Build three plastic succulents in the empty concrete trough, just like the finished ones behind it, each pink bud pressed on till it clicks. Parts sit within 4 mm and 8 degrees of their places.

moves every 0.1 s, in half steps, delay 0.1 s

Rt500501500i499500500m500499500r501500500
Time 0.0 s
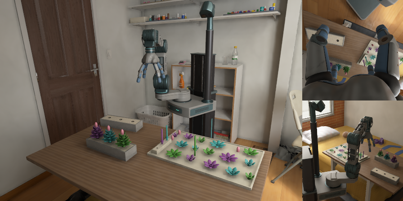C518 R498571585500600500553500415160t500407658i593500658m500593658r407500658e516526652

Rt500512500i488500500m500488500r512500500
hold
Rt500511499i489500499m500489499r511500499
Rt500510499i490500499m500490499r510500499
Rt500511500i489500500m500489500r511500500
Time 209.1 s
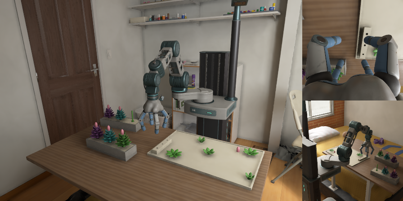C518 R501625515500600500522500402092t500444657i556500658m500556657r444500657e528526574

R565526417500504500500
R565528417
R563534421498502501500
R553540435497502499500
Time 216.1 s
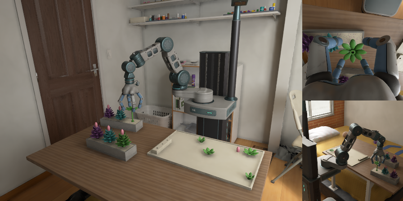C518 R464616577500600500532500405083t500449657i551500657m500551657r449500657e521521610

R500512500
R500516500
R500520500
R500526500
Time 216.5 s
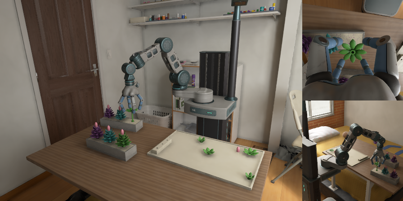C518 R464619577500600501532501405083t500449657i551500657m500551657r449500657e520522609

R500534500
R500540500
R500540500
R500538500
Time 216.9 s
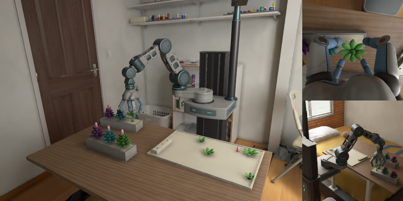C518 R464626577500600501532501405083t500449657i551500657m500551657r449500657e517524608

R500534500
R502524499
R502512499
R500506500
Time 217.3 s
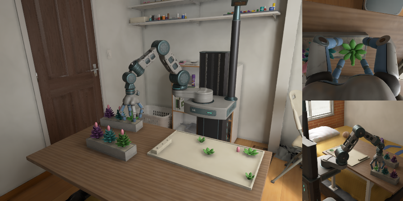C518 R464633577500600501532500405083t500449657i551500657m500551657r449500657e514526606

Rt500502500i497500500m500497500
R500502500t500501500i499500500m500499500r501500500
R500500500t500499500i501500500m500501500r499500500
Rt500497500i503500500m500503500r496500500
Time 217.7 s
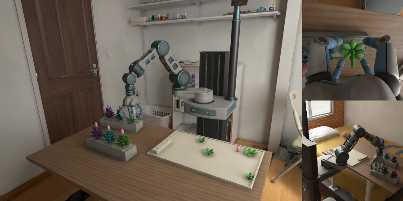C518 R464634577500600501532501405083t500449657i551500657m500551657r449500657e514526606

Rt500495500i505500500m500505500r495500500
Ri504500500m500504500
hold
hold
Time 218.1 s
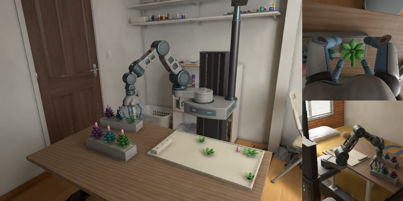C518 R464634577500600501532501405092t500445657i556500657m500556657r445500657e514526606

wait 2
R502484499
R505468497t500505500i495500500m500495500r505500500
R524460486e527486512
R546462472t500505500i495500500m500495500r505500500
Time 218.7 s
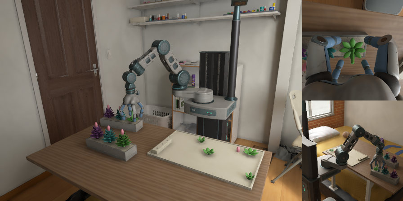C518 R464630577500600500532500405092t500445657i556500657m500556657r445500657e516525607

R570474458499500498500t500505500i495500500m500495500r505500500
R584490445t500501500i497500500m500497500r503500500
R591500441499502498500t500503500i495500499m500495499r505500499
R594504442i497500500m500498500r503500500
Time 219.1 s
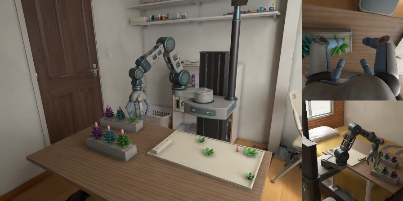C518 R478625568500600500532500405080t500451657i550500658m500550657r450500658e524521607

R594504442t500504499i495500499m500495499r505500499
R594504442t500501500i498500500m500498500r503500500
R594506442499502498500i501500500m500500501r499500500
R592506443t500499501m500502501
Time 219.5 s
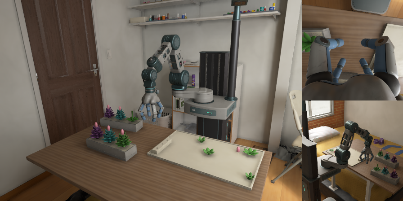C518 R498626556500600500531500405073t500454657i545500657m500546657r455500657e532518603

R592506443
R594506442499500498500
R594506442
R591504441498502497500
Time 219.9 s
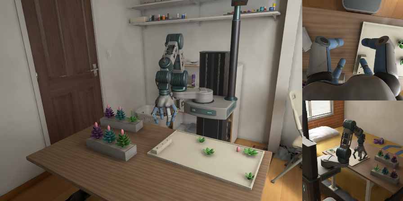C518 R518627543501600499530499404076t500453658i547500657m500547658r453500657e538517596

R592504443e519508461
R594506442
R592506443
R593506440499500498500
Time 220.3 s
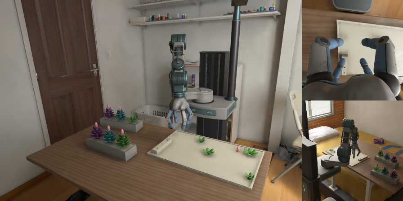C518 R539628531502600499529498404076t500453658i547500657m500547658r453500657e543518588

R594506442
R594504442499502498500
R592504443
R592506443
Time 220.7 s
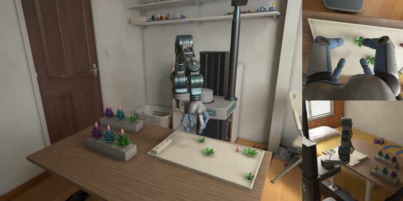C518 R559629519502600499528498404076t500453658i547500657m500547658r453500657e550519575

R592506443498500497500
R593506440
R593506440499502498500e544526448
R592506443
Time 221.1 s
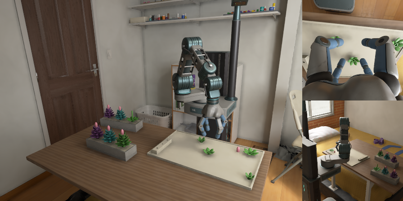C518 R579631506504600498527497404076t500453658i547500657m500547658r453500657e559523562

R593504445
R594506442497500499500
R592510443
R588514445496502498500
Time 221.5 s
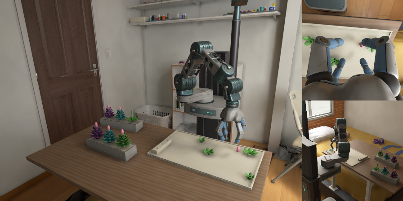C518 R600632494504600498526497404076t500453658i547500657m500547658r453500657e571529550

R576522452
R559530462
R537532477
R516528488499500498500
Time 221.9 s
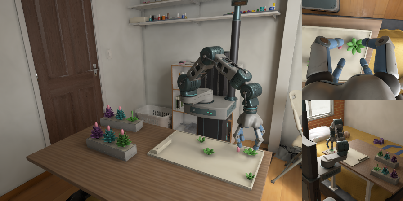C518 R616637484504600497525496403076t500453658i547500657m500547658r453500657e582536540

R505516497
hold
hold
R498500501
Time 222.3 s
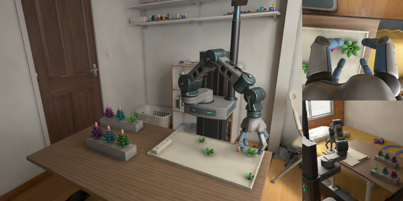C518 R619641482505600497525496403076t500453658i547500657m500547658r453500657e584538537

hold
hold
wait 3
R500506500
R500514500
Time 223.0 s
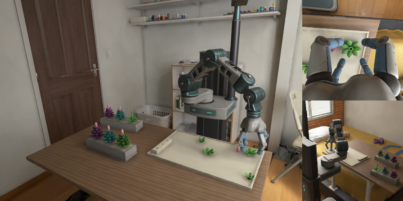C518 R619641482505600497525496403076t500453658i547500657m500547658r453500657e584538537

R500520500
R500522500
R500518500
R500512500
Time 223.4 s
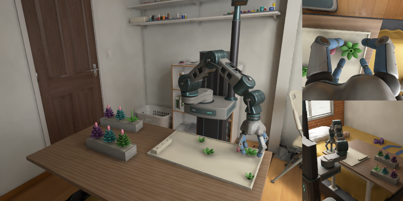C518 R619644482505600497525496403076t500453658i547500657m500547658r453500657e585540536

hold
hold
Rt500505500i496500501m500494500r504500501
hold
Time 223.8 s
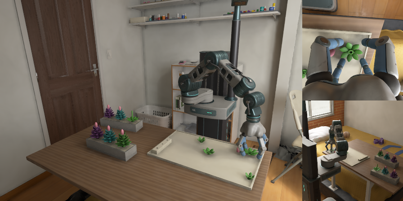C518 R619646482505600497525496403076t500453658i547500657m500547658r453500657e585540536

Rt500505500i496500500r505500500
Rt500505500i494500500m500494500r506500500
Rt500505500i494500500m500494500r506500500
Rt500505500m500494500r505500500
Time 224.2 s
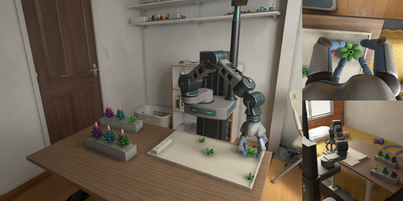C518 R619646482505600497525496403062t500460658i542500658m500540658r459500658e585540536

Rt500505500i495500500m500494500r506500500
Rt500500499i494500500m500499500r501500500
Rt500502499i498500499m500498499r502500499
Rt500503499i498500499m500496499r504500499
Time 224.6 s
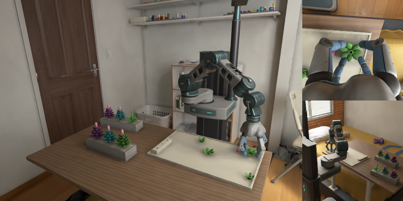C518 R619646482505600497525496403057t500461658i537500658m500538658r461500658e585540536

hold
Rr504500499
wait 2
R500484500
R497468502
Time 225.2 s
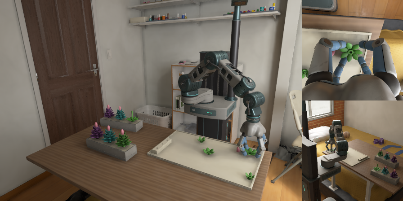C518 R619646482505600497525496403056t500462658i537500658m500537658r461500658e585540536

R482452513
R463446523
R439454539
R420466550
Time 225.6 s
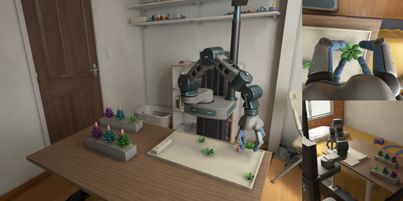C518 R615637484505600497525495403056t500462658i538500658m500537658r461500658e581535541

R410476556
R406482558501498502500e438474565
R406486558e442478563
R406486558
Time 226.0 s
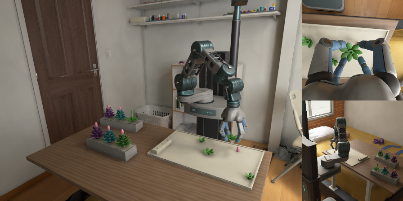C518 R596631496505600496526495403056t500462658i538500658m500537658r461500658e568527553

R408486557502498499500
R411486558
R409484559
R408484557
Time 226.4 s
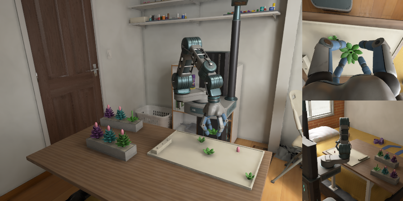C518 R576628508505600496527495404056t500462658i538500658m500537658r461500658e556522567

R405484556501498502500
R406486558
R409486559
R408486557
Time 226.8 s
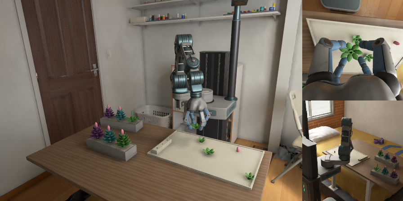C518 R556625521505600496528495404056t500462658i538500658m500537658r461500658e548518581

R408484557
R408484557
R408486557501498502500
R408486557
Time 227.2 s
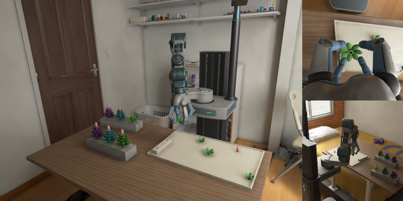C518 R536621533505600496528495404056t500462658i538500658m500537658r461500658e542516594

R408486557
R408484557
R410486556
R408486557500498500500
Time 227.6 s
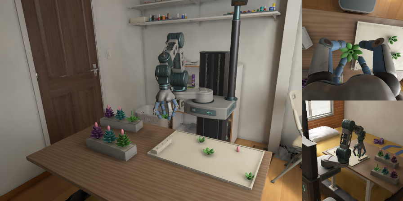C518 R516618545505600496529495404056t500462658i538500658m500537658r461500658e538515603

R408486557e475508525
R408486557e474510524
R408486557501500502500e473510518
R408484557e470510512
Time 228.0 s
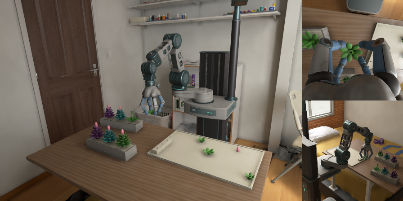C518 R496615558505600496530495405056t500462658i538500658m500537658r461500658e533517609

R410484556501498502500e467510512
R412486555e464512509
R420494550e462514506
R433500540503500501500e465516504
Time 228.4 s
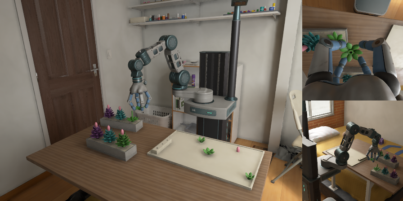C518 R476612570505600497531495405056t500462658i538500658m500537658r461500658e526519611

R455508526
R474516515
R488512507
hold
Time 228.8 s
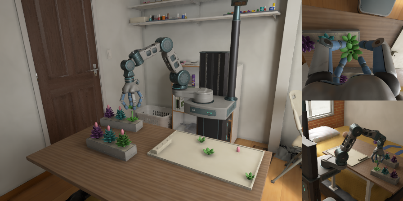C518 R465614576505600498531496405056t500462658i538500658m500537658r461500658e520522612

hold
hold
R502500499
hold
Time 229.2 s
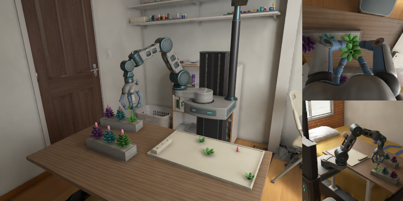C518 R465614576504600498531497405056t500462658i538500658m500537658r461500658e520522612

R502500499
R502500499
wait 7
R500504500
R498506501
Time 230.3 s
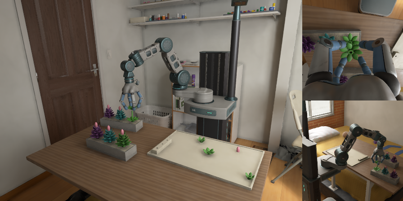C518 R465614576504600498531497405056t500462658i538500658m500537658r461500658e520522612

R498508501
R500510500
R500512500
R500512500
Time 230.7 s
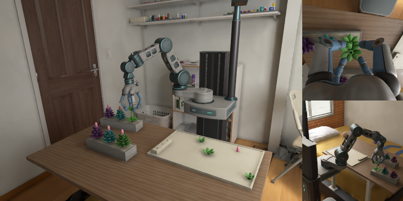C518 R465616576504600498531497405056t500462658i538500658m500537658r461500658e519522611

R500516500
R500522500
R500532500
R500538500
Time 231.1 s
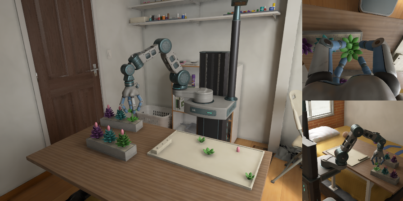C518 R465620576504600498531497405056t500462658i537500658m500537658r461500658e518523611

R500540500
R499536498498500501500
R502528499
R500516500
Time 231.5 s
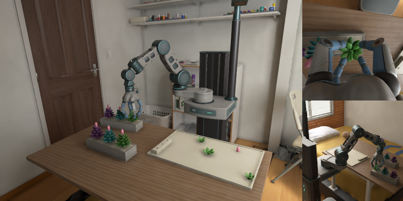C518 R465629576504600497531496405056t500462658i538500658m500537658r461500658e515525609

R500508500
R500504500t500502500i499499500m499498499r503500499
Rt500501500m500499500r501500500
Rt500499500i501500500m500501500r499500500
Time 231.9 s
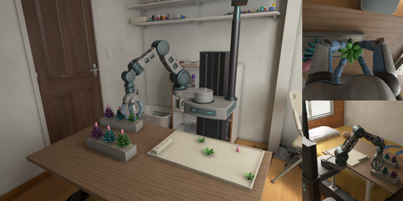C518 R465630576504600497531496405056t500462658i538500658m500537658r461500658e514526609

Rt500497500i503500500m500503500r497500500
Rt500495500i506500500m500505500r495500500
Rt500494500m500507500r495500500
Rt500497500m500505500r497500500
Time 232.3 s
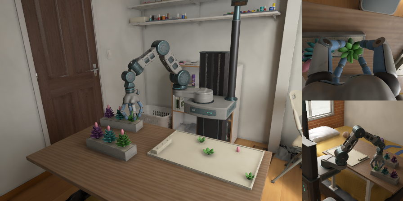C518 R465630576504600497531496405063t500458658i541500658m500540658r458500658e514526609

hold
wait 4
R498500501
hold
hold
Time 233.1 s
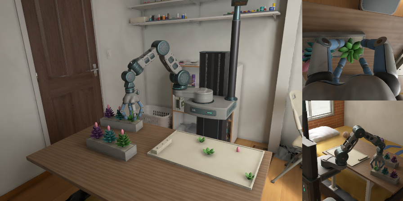C518 R465630576504600497531496405070t500456658i544500658m500544658r456500658e514526609

hold
R500484500
R502466499
R508444493
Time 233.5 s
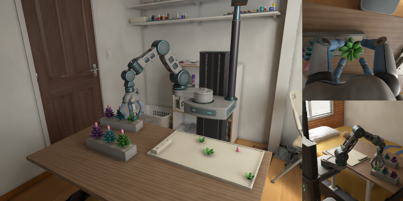C518 R465628576504600497531496405070t500456658i544500658m500544658r456500658e515526609

R517430486t500502499i498500499m500497499r503500499
R537434468503500501500t500502500i499500500m500498500r502500500
R558446449
R573466433
